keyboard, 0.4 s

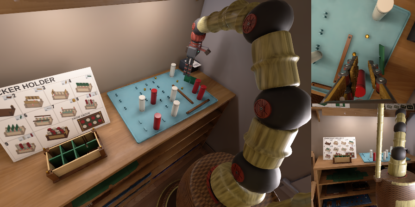R 251 528 814, -1 100 -1, 55 1 84, 24. Base. Camera 1458, 5 72 69, 100 -7 0

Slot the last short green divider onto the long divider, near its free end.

> d39 f21 w38
